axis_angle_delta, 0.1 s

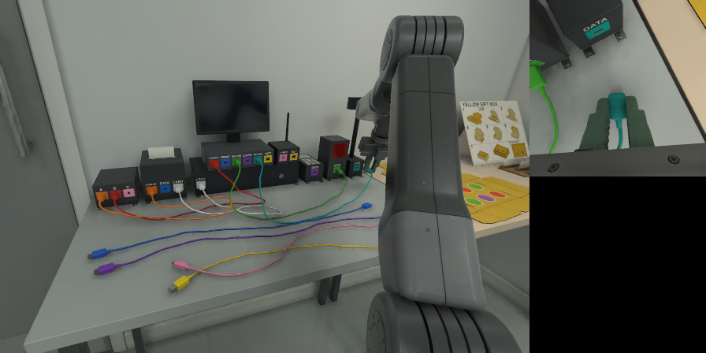R 654 -398 868, 34 -13 -93, -36 -93 0, 15. Base. Camera -60 241 1195, 87 -31 -39, -32 -95 3

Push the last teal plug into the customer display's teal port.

position: 1.0 -1.1 -0.6; rotation: 0.02 0.01 1.00 8.9; gripper: 0.0
